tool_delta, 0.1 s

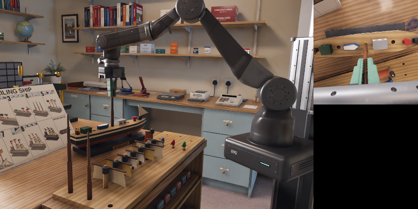R -194 167 1149, 0 100 0, 65 0 76, 7. Base. Camera 403, 0 18 98, 100 -3 0

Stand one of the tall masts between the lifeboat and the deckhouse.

R500500500500500500515 B500500500
